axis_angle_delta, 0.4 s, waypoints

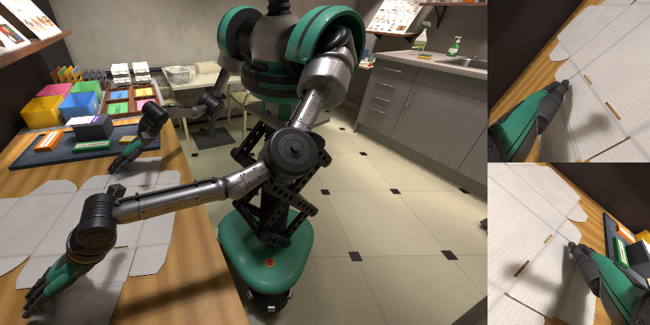R 496 -103 817, -11 3 -99, 92 -38 -11, 31, tips 56 104 74, 27 144 96, 5 156 98, -18 145 97, -40 121 88. L 654 263 816, -9 5 -99, -92 39 10, 32, tips 55 -104 74, 26 -144 96, 4 -156 98, -18 -145 98, -40 -124 84. Base. Camera 508 624 1291, -41 -71 -57, -87 50 0

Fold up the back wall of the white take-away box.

right position: -2.6 0.0 -0.1; rotation: 0.14 0.41 0.90 3.4; gripper: 2.8; thumb: 0.0 0.0 0.0; index: -0.1 0.1 -0.1; middle: 0.0 -0.8 0.9; little: 0.0 0.2 -0.2
left position: -4.2 0.7 -0.2; rotation: 0.05 0.31 0.95 3.1; gripper: 2.8; thumb: 0.1 0.0 -0.1; index: 0.0 0.3 0.2; middle: 0.0 0.6 0.6; ring: 0.0 0.0 0.0; little: 0.0 0.0 0.0
